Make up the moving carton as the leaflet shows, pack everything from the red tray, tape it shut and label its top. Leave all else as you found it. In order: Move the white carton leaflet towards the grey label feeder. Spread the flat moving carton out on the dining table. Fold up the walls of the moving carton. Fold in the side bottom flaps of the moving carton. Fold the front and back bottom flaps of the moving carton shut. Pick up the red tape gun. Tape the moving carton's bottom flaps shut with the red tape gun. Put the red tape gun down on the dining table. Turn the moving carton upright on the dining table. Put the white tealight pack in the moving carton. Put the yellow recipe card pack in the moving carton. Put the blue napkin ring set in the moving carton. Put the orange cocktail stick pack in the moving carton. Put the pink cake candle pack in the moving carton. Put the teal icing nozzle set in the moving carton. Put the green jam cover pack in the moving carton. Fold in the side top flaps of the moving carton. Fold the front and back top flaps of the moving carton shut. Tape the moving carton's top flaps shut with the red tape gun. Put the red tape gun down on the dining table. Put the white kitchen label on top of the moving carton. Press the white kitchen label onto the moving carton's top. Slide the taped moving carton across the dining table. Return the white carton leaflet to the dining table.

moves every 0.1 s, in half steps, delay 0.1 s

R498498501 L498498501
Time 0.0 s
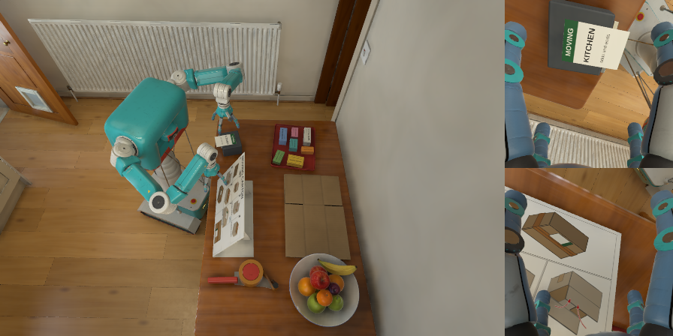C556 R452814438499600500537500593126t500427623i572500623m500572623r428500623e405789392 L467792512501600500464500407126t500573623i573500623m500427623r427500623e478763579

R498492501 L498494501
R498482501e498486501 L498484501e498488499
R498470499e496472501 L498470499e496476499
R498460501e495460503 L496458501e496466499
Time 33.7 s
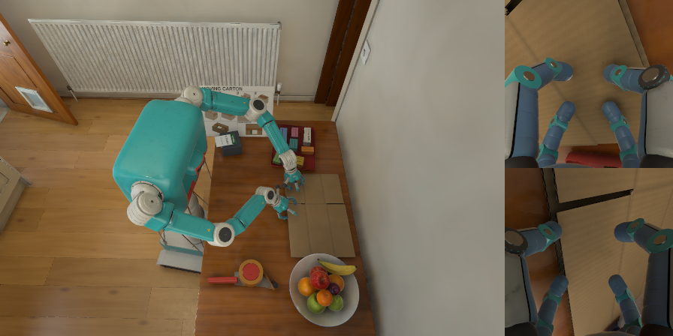C556 R551840407564577500554455429066t500460623i539500623m500539623r460500623e469785356 L561841446530594483407524471042t500527623i529500623m500471623r471500623e505764508

Rt500503499 Lt500514504
R506496500501500498500 Lt500515503
Rt500504499
Rt500503500i497500500m500497500r504500500 Lt500516502
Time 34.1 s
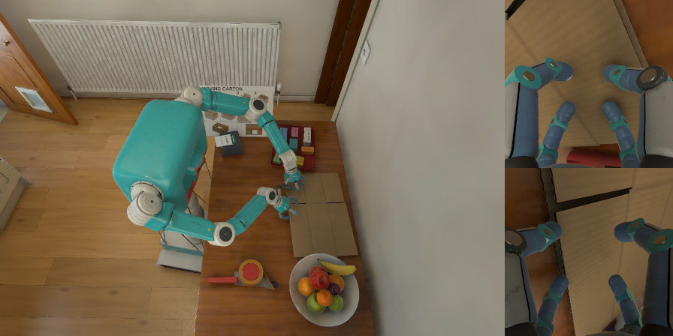C556 R552840407564577501555455430065t500460623i539500623m500539623r461500623e470785355 L561841446530594483407524471042t500527623i529500623m500471623r471500623e505764508

Rt500506500i491500499m500491499r509500499
Rr510500498
R504498499t500506499r508500498 Lr492500502
R504498501i497500499m500497499r506500499
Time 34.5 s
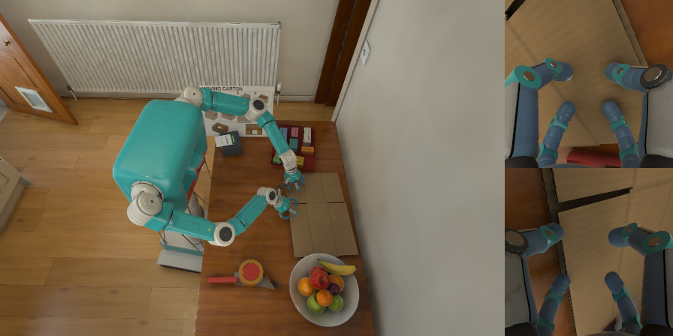C556 R552840407564577501555455430055t500462623i531500622m500531622r465500622e470785355 L561841446530594483407524471044t500529623i529500623m500471623r471500623e505764508

R502500501 Lt500513503
Lt500512503
R501500498t500507499i496500499m500496499r508500499
R500500500
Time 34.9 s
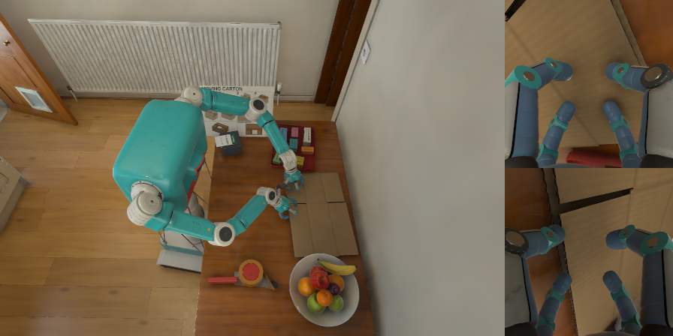C556 R551840407564577501555455430051t500464622i529500621m500529621r467500622e469785355 L561841446530594483407524471044t500529623i529500623m500471623r471500623e505764508

R500500500i496500500m500496500r508500499 Lt500511503
R500498500t500506500i497500500m500497500r507500499
R501498498i497500500m500497500r507500499
R498498499t500506500i497500500m500497500r507500499 Lt500510502r493500501
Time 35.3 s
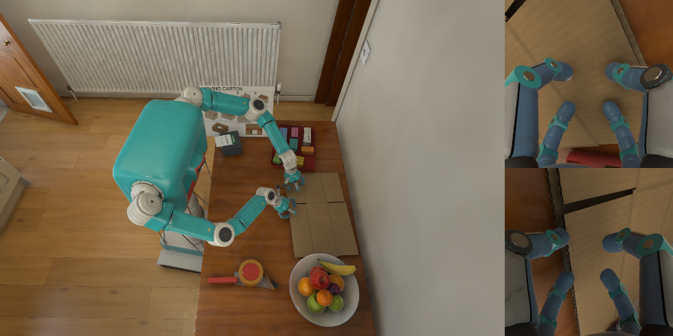C556 R551841407564577501555455430044t500468622i525500621m500525621r470500622e469786355 L561841446530594483407524472044t500529623i529500623m500471623r471500623e505764508

Rt500506499i497500500m500497500r508500499
R500500500t500506499i497500500m500497500
R498500499t500506499i496500499m500496499r507500498
Rr507500498 Lt500510503
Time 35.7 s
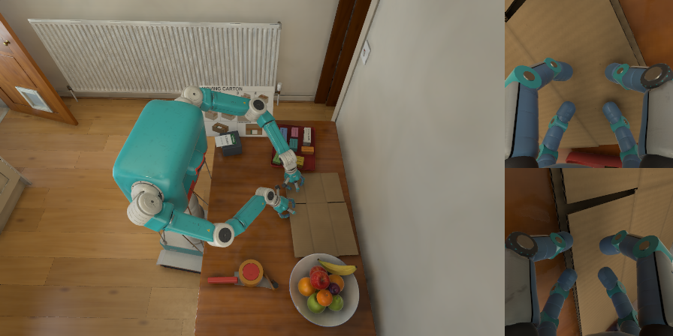C556 R550841407564577501555455430034t500473622i521500621m500521621r475500622e469786355 L561841446530594482407524472044t500529622i529500623m500471623r471500623e505764508

Rt500505499i497500499m500497499r507500498
R498498499i497500500m500497500r507500498 Lt500509503
R498500499t500504499
R498500499i498500500m500498500r506500498 Lr494500502
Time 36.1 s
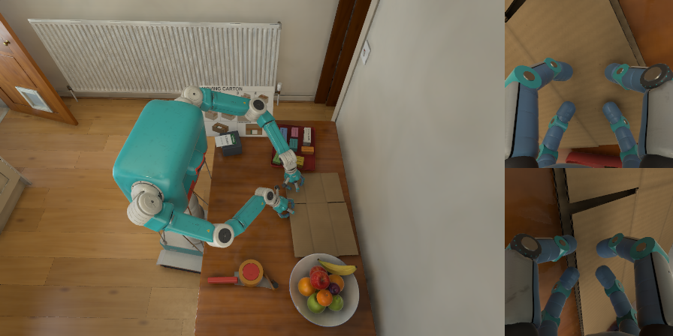C556 R550841407564576500555454430028t500477622i518500620m500518620r478500622e468786355 L561841446529594482407524472044t500528622i529500623m500471623r471500623e505764508

R498500501t500503500i498500500m500498500
R498500501t500503499i497500499m500497499r506500498
Rt500504499i496500499m500496499r507500498 Lr494500503
Rt500505498i495500498m500495498r508500497 Lt500509503
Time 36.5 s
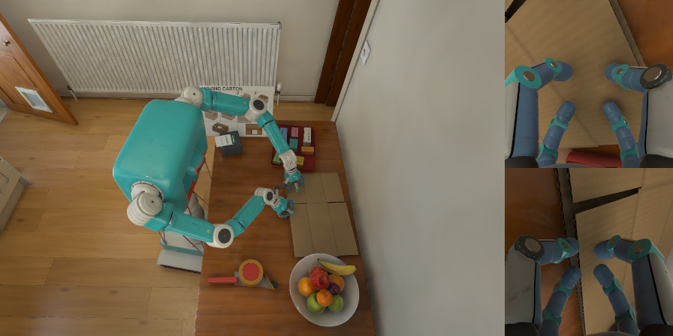C556 R549841407564576500555454430021t500480621i515500620m500515620r481500621e468787354 L561841446529594483407524472043t500528623i529500623m500471623r471500623e505764508

Rt500505499i494500498m500494498r509500497
Rt500505499i494500498m500494498r510500496
Rt500504499i494500498m500494498r510500496
Rt500504498i495500498m500495498r510500495
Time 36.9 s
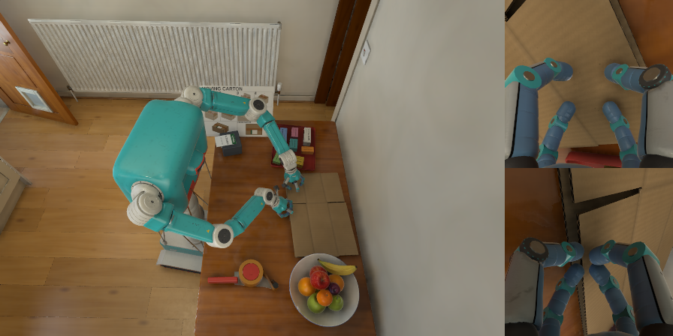C556 R549842407564577500555455430011t500485620i509500618m500509618r485500620e468787354 L561841446530594483407524471043t500528623i529500623m500471623r471500623e505764508

Rt500504498i496500498m500496498r511500495
Rt500504498i495500497m500495497r511500494 Lr494500502
Rt500504498i495500497m500495497r511500494
Ri494500496m500494496r511500493
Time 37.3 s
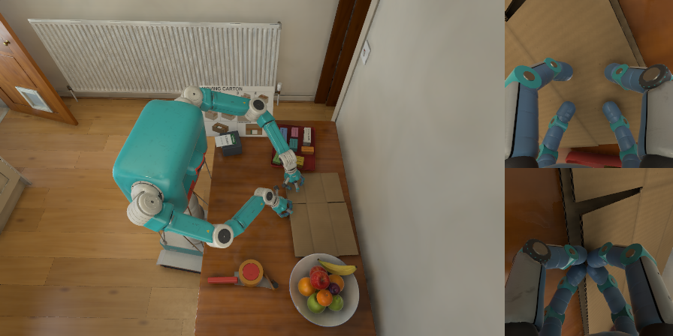C556 R549842407564577500555455430004t500489618i507500617m500507617r489500619e468787354 L561841446530594483407524471043t500528623i529500623m500471623r471500623e505764508

Rt500503499i493500496m500493496r512500493 Lt500508503
Rt500503498i492500495m500492495 Lt500508502
R499494502t500504498i491500495m500491495r513500492
R494492498t500505497i490500494m500490493r514500491
R492492498499498502500t500503498i492500495m500492495r512500492
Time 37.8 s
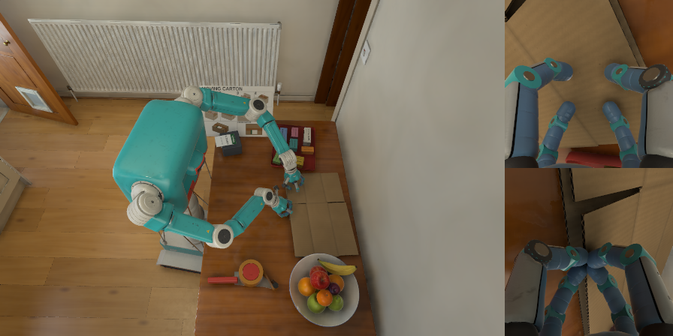C556 R549841407565576501555454430003t500490618i507500617m500507617r490500619e468787354 L560841446529594483407524471043t500528623i529500623m500471623r471500623e505764508

R493494496t500498501i500500501m500499500r504500498
R495494495499500504500t500490505i512500505m500511505r492500503 Lr494500502
R498494493t500488505i515500506m500515506r488500504
R502494494499500502500t500488504i516500505m500516505r485500504
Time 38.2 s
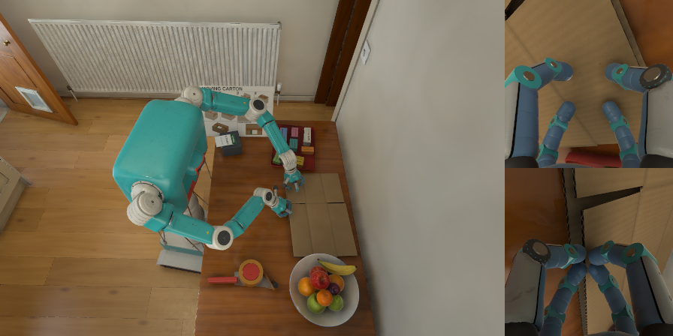C556 R548840406563578501556455430019t500482622i515500621m500515621r484500621e468787352 L560841446529594483407524471044t500528623i529500623m500471623r471500623e505764508

Ri510500502r490500502
R503500497499498502500t500494501i508500501m500508501r492500501 Lt500507502
R505498495t500496500i505500500r496500500
R509498496501500502500t500495500i506500500m500506500r495500500
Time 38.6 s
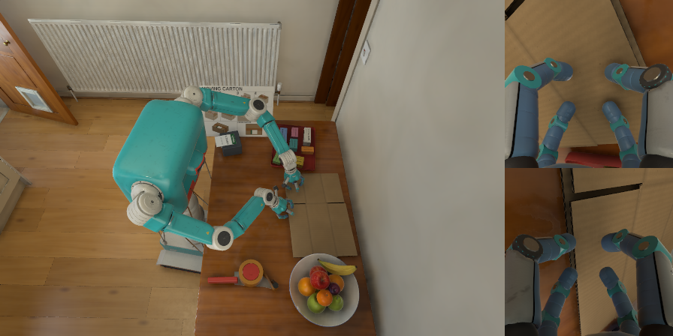C556 R548840405562578501557456431039t500473623i526500623m500526623r473500623e468786352 L560841446529594483407524471044t500528623i529500623m500471623r471500623e505764508

R509500496501500504500
R509500496t500494500i506500500m500506500r494500500
R509498496499498502500t500496500r496500500
R509498498499498502500t500495500i506500500m500506500r494500500
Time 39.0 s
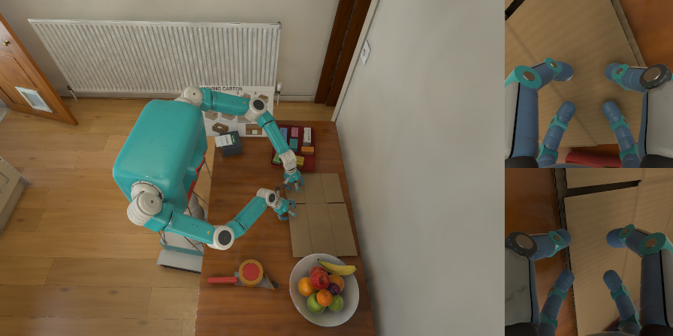C556 R550840405560580502558457431051t500468623i532500623m500532623r468500623e469785352 L560841446529594483407524471044t500528623i529500623m500471623r471500623e505764508

R505498497i504500500e507490498
R503500497499500502500t500495500i505500500m500505500r495500500e505492497
R504502495499500502500
hold
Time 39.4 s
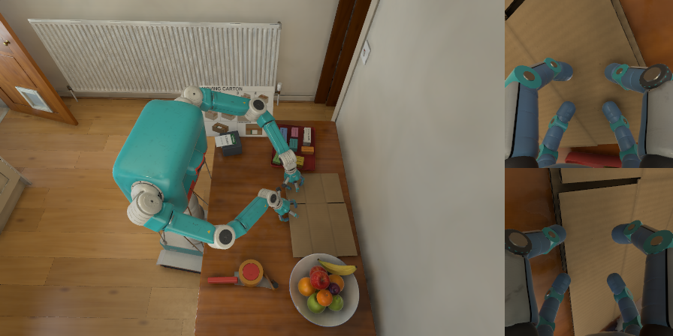C556 R551840404560580502559458431060t500463623i537500623m500537623r463500623e470784352 L560841446529594483407524471044t500528623i529500623m500471623r471500623e505764508

Lt500506503
R502498501i501500500
Lt500506502
Lr494500501
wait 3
Lr494500502
R500500500
hold
hold
Lt500507502
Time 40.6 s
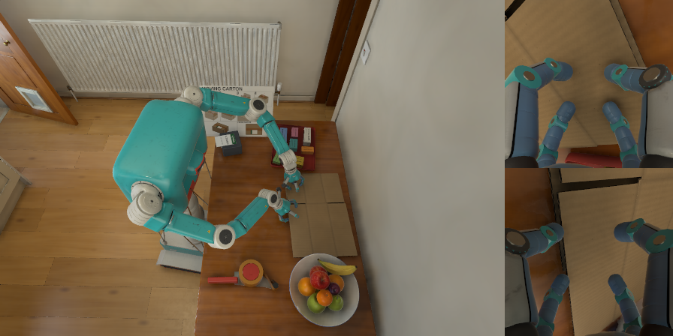C556 R551840404559580502559458431063t500462623i538500623m500538623r462500623e470784352 L560841445529594482407524472043t500528623i529500623m500471623r471500623e505764508

hold
R500500500
R498500499
R496502499
R498504499 Lt500507503
R500506500 Lr494500503
R501506502
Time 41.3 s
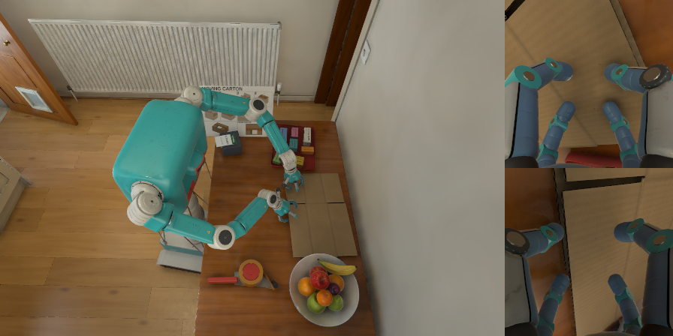C556 R550841404559580502559458431063t500462623i538500623m500538623r462500623e470784352 L560841445529594483407524472043t500528623i529500623m500471623r471500623e505764508

R500506500
R500506500 Lr494500502
R500506500499500502500
R502498501500500500500 L502500501500500500500t500508502
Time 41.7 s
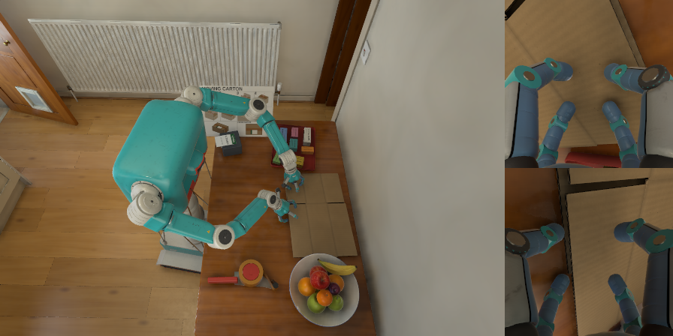C556 R550842404559580502559458431062t500463623i538500623m500538623r462500623e469785353 L560841446529594483407524471043t500528623i529500623m500471623r471500623e505764508

R502498499500500500500t500498500r499500500
hold
Rt500498500 Lt500504501r497500501
Rt500498500 Lt500503500r498500500
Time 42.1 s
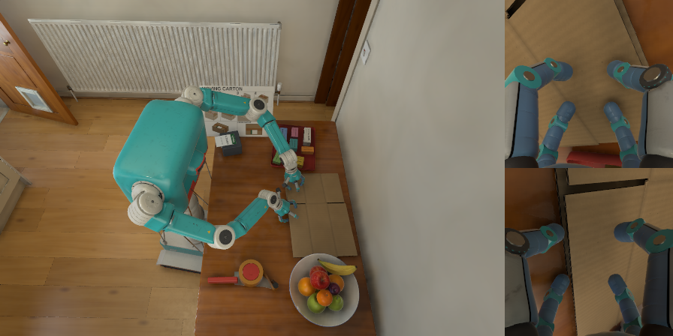C556 R550842404559581502559458431063t500462623i538500623m500538623r462500623e469785352 L561841446529594483407523472046t500531624i529500623m500471623r469500624e505764508

hold
R499498498500498500500 Lt500502500r499500500
R496498491499488502500
R494498484498478499500 Lt500501500r499500500
R498498483500484494500 Lr501500500
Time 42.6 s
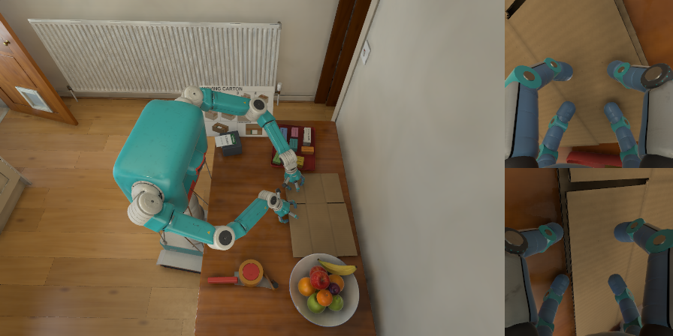C556 R550842403558581505564459435064t500461623i538500623m500538623r462500623e469785348 L561841446529594483407524471046t500531624i529500623m500471623r469500624e505764508

R500496485501494490500 Lt500500501
R501496488501498488500 Lt500499500r501500500
R500498492501498488500 Lr502500499
R501498490501500488500
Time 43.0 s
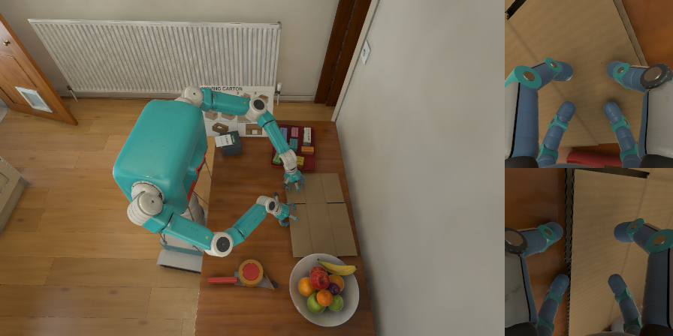C556 R550842400564577510564454438064t500461623i538500623m500538623r461500623e466786344 L561841445529594483407523472045t500530623i529500623m500471623r470500624e505764508

R501498488501500488500t500500501
R501498488501500488500 L498500501
R501498488501500488500 Lt500500501
R501498488502498486500
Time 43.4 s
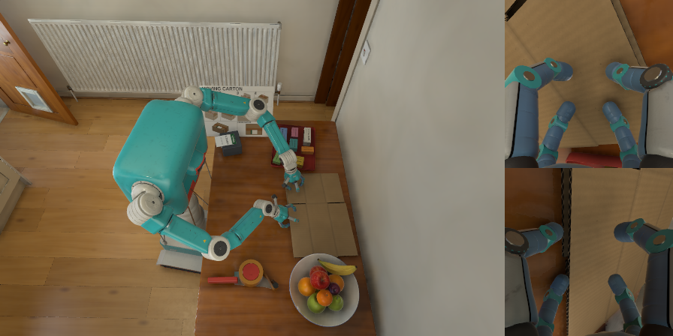C556 R550841398570571511560450438063t500461624i538500623m500538623r461500623e464789341 L560841445529594482407523471044t500529623i529500623m500471623r471500623e505764508

R501498488502498486500t500499500
R501498488501500488500 L499500502t500501500
R499496489501500488500
hold
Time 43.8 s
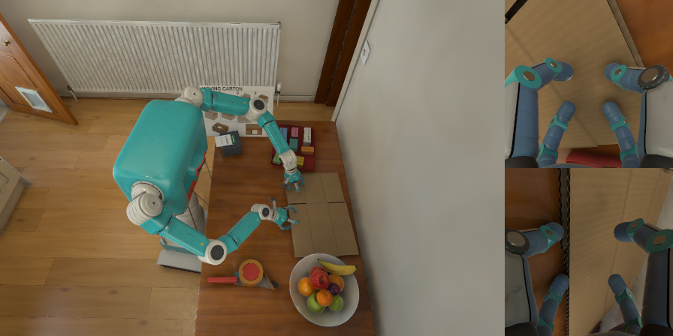C556 R551841396575564512556446438063t500461624i538500623m500538623r461500623e461791339 L560841445529594482407523471043t500528623i529500623m500471623r471500623e505764508

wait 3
Rt500500499 Lt500502500
hold
Rr499500499
hold
R500496500 Lt500502501
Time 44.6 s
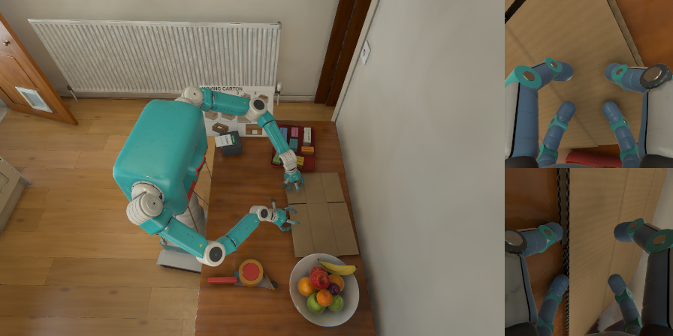C556 R551841395577562512555444438064t500461623i538500623m500538623r461500623e460792338 L561841445529594483407523471044t500528623i529500623m500471623r471500623e505764508

hold
Rt500500501r501500501
R498498499498500506500 L498500499
R498498499497500518500e525474501 L498504499
R500500500497500528500 L500508500
R504500501496500530500 L500510500
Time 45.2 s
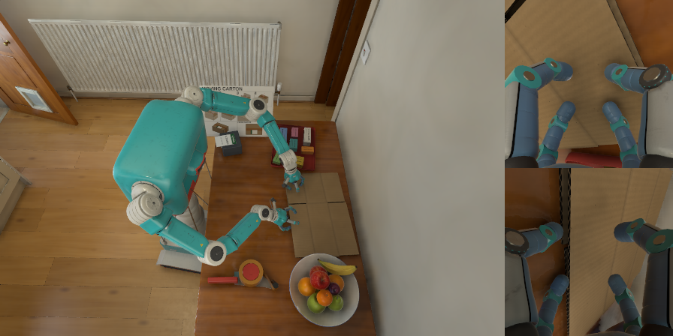C556 R550841395574567512558447438064t500461623i538500623m500538623r461500623e462789338 L560841445529594482407523471043t500528623i529500623m500471623r471500623e505764508

R505502504494500529500 L499514502
R508502502494500529500 L499516502r500500501
R508502502496500530500 L499518502t500503502
R506502502496500530500
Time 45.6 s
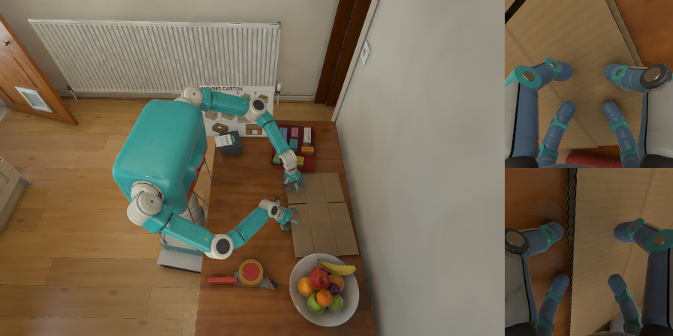C556 R551842395555583508569460440064t500461624i538500623m500538623r461500623e471781345 L560842445529594482407523472043t500528622i529500623m500471623r472500622e505764508

R508502502496500524500
R512500503
R510498501501500496500 Lt500504502
R505496497503500480500
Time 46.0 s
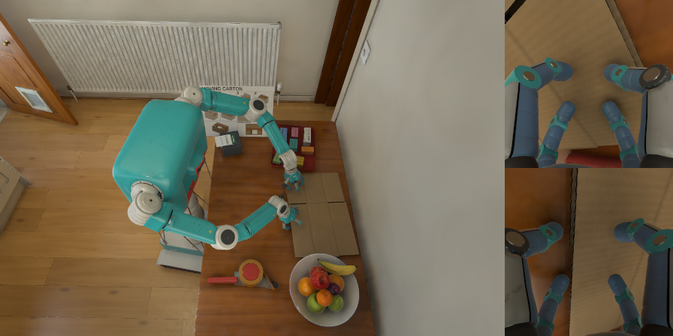C556 R553843395543590506574469440064t500461624i538500623m500538623r461500623e474778350 L560841445529594482407523472043t500528623i529500623m500471623r472500623e505764508

R499496498504500470500
R497494497505500468500e476524460 Lr499500502
R497496497506500469500
R499496498505500468500 Lt500505502
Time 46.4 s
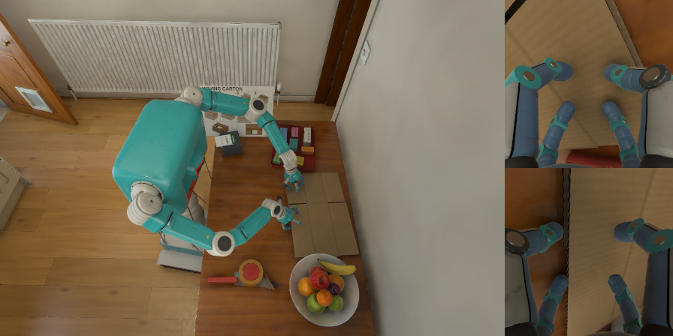C556 R553842395559580509567457439064t500461624i538500623m500538623r461500623e469782343 L560841445529594482407523472043t500527623i529500623m500471623r472500623e505764508

R499496498505500468500 Lr498500501
R499496498505500466500 Lt500505502
R498498501505500474500
R502496509501498488500r501500500
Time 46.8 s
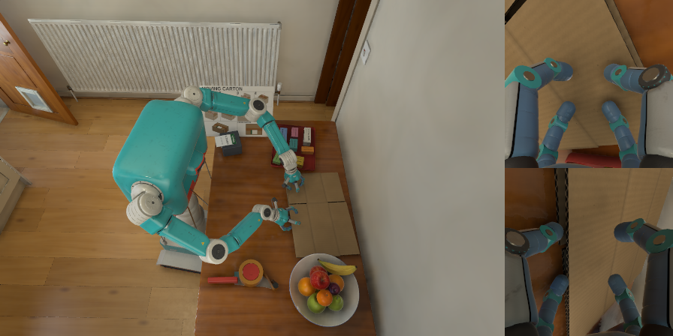C556 R552841395578561512554444437064t500461624i538500623m500538623r461500623e461791339 L561841445529594482407523471043t500527623i529500623m500471623r472500623e505764508

R505496514r501500499 Lt500506502
R504498516 Lr497500501
R503498513500500500500r504500499 Lr497500502
R502498507
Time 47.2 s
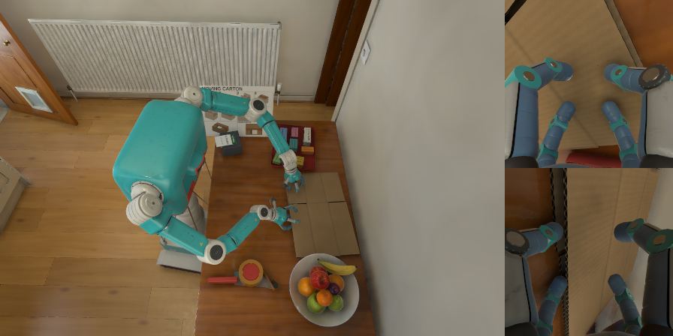C556 R552840397580559513553443437064t500461624i538500623m500538623r459500623e461792340 L561841445529594482407523472043t500527623i529500623m500471623r472500623e505764508

Rr505500500
hold
Rr506500500 Lt500507503r496500502
R503498505499500502500
R504496507498500506500 Lt500507502
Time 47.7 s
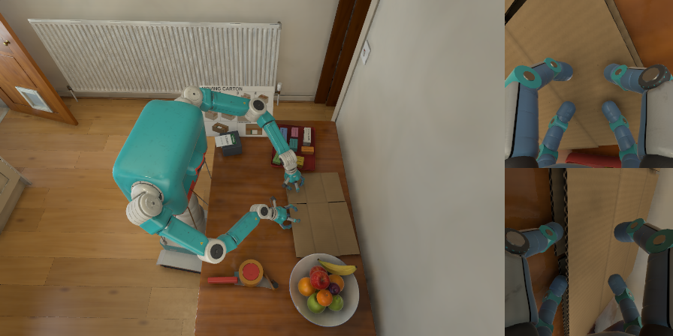C556 R552840398579559512553443437064t500461624i538500623m500538623r460500623e461792341 L561841445529594482407523471043t500527623i529500623m500471623r472500623e505764508

R506494510499500510500r505500499
R508494510499502512500e522478512 L498520501
R511496511498504514500r505500499 Lr495500501
R513496512498504514500
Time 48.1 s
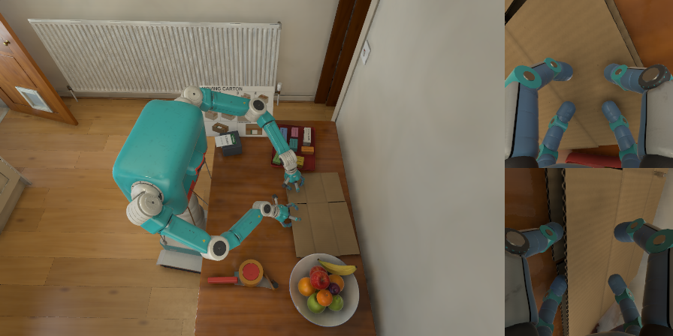C556 R554840400574566511556447437064t500461624i538500623m500538623r461500623e465788344 L561841445529594483407523471043t500528623i529500623m500471623r472500623e505764508

R515498512498504514500 Lt500508502
R520498510496504514500
R524496511496504514500
R524498511498506514500t500501499 Lr495500502
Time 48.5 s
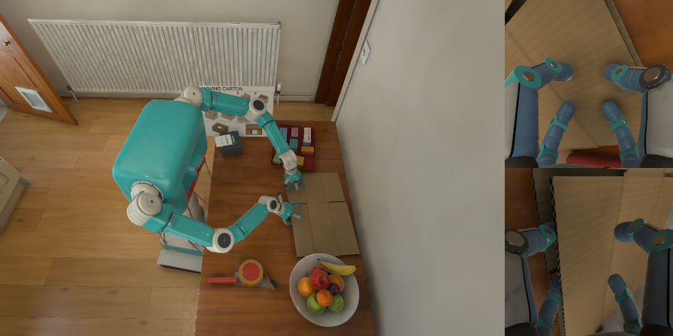C556 R557840402567574507560452436065t500460624i538500623m500538623r462500623e470784351 L561841445529594482407523472043t500527622i529500623m500471623r472500623e505764508

R518498509499504510500t500502499 Lr495500502
R511496507501502504500
Rt500505499i492500498m500492498r507500499 Lt500509503
R501496502t500516496i477500493m500477493r521500494
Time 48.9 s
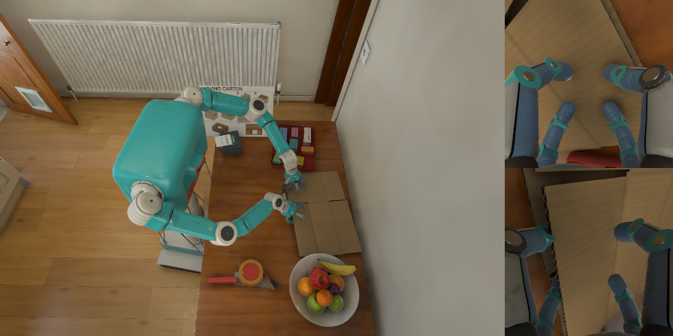C556 R559840402564577506561454435064t500460623i538500623m500538623r464500622e472782355 L561841446529594483407524471042t500527622i529500623m500471623r471500623e505764508

Rt500527491i463500484m500463483r535500484
R500498500t500531486i462500477m500462476r538500477
Rt500519491i478500487m500478487r526500485 Lt500510503
R498496501t500510498i490500498m500489498r520500491
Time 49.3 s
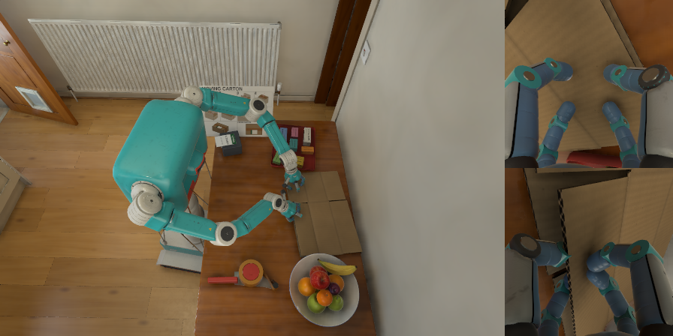C556 R559841402564576506560454435010t500484616i507500611m500507610r486500616e472782354 L561841445529594483407524471042t500527623i529500623m500471623r471500623e505764508

Rt500505499i495500499m500495499r510500496 Lr495500503
R496500501t500500499i500500499m500500499r500500499
Rt500494504i511500509m500512509r497500503 Lt500511503
R498500501t500499502i505500506m500506507r504500500 Lt500511502
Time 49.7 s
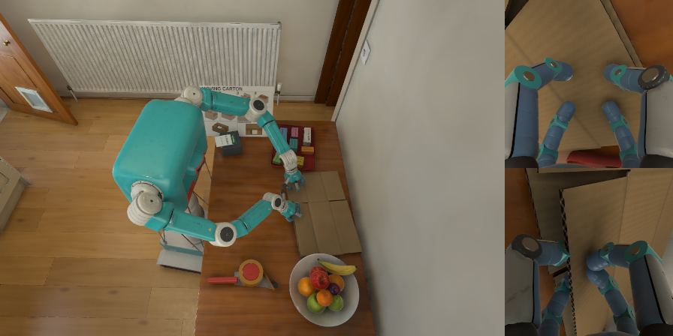C556 R558841402565576505560454435012t500481618i508500613m500507612r484500618e471782354 L561841446529594483407524471042t500527623i529500623m500471623r472500623e505764508

R496498501t500509497i492500498m500492499r517500492
R496498501t500523487i474500481m500474481r530500478 Lr494500502
Rt500521486i474500479m500474479r530500476
R496502501t500519487i473500478m500473477r531500474
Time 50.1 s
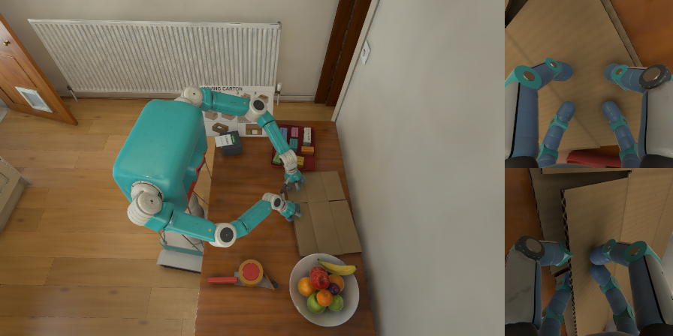C556 R558840403565576506560454435013t500484618i510500618m500510617r486500619e471783354 L561841446529594483407524471043t500528623i529500623m500471623r472500623e505764508

R492504500t500520487i472500476m500472477r532500472
Rm500473478
R492506500m500474479
R490506499t500520486i473500478r532500471
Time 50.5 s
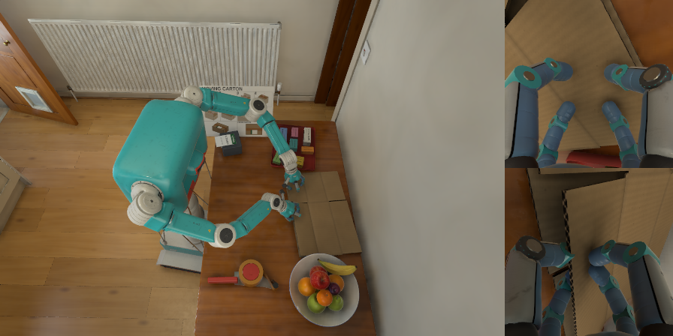C556 R558840403566575506559453435011t500484618i509500617m500509617r487500619e471783353 L561841446529594483407524471043t500528622i529500623m500471623r472500623e505764508

R490508499
R490508499
Ri474500480m500474480r532500470 Lr493500503
hold
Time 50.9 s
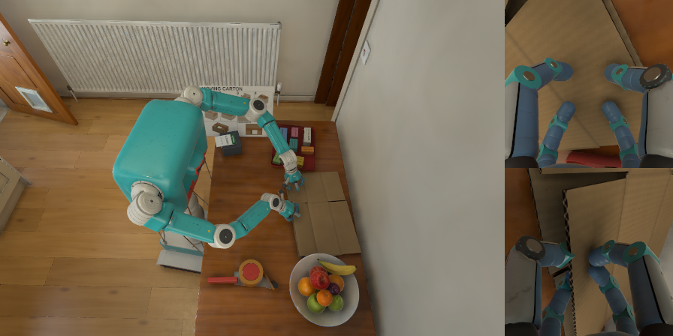C556 R557840402566575505559452435011t500484618i509500617m500509617r487500619e470784352 L561841446529594483407524471043t500528622i529500623m500471623r472500623e505764508

hold
hold
Rt500521485m500475480r533500469 Lt500510503r492500502
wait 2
L496484501
R487506501i475500481m500475481r533500468 L490452506
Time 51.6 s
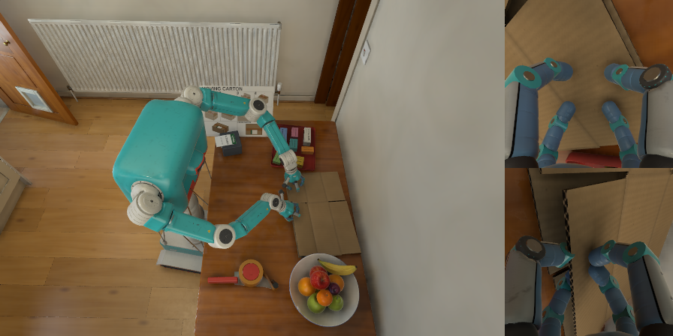C556 R557840403566575506559452435011t500484618i509500617m500509617r487500619e470784352 L560841446528594483407523472048t500533624i529500623m500471623r468500624e505763509

R466506503500506508500t500520487i473500477m500473477r531500472 L475438516t500502501r499500501
R445506504500512508500e487516486 L451446528t500494499r504500499
R434506505500514506500e482520483 L438464539t500492498r506500498
R432508504500514506500e479522486 L432480544
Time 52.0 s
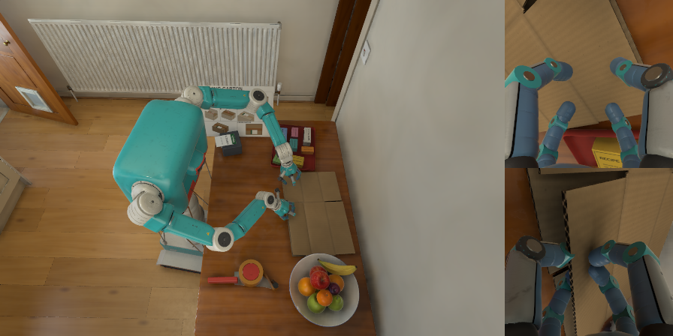C556 R548840404567575502555453431011t500484618i509500617m500509617r487500619e467787349 L551830451530594482407524471047t500531624i529500623m500471623r469500624e504757521

R431508504500512508500e477524485 L430488545
R427508503500508508500e475524485 L430486543
R425506502500508506500e473524484 L430486543
R425506502e473522486 L430486543
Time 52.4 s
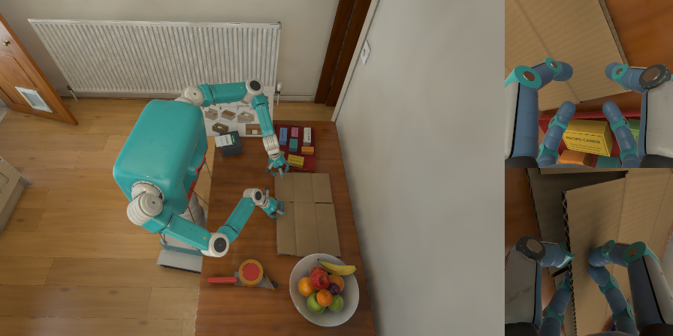C556 R535840405566575498551453428011t500484618i509500617m500509617r487500619e463791346 L538828460530594482407524471044t500529623i529500623m500471623r471500623e500755532

R426508505500506508500e474522489 L430488545
R426508505500506508500e475522491 L435488540
R427506503500506506500e473524493 L460492526
R431506502502506507500e472522495
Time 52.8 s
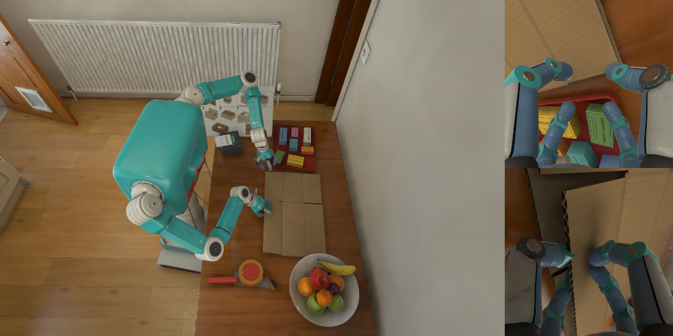C556 R519840407566575495548452426011t500485618i509500617m500509617r487500619e456797343 L523825469530594482407524471044t500529623i529500623m500471623r471500623e493751545

R454508500
hold
hold
R494506498 L498498499
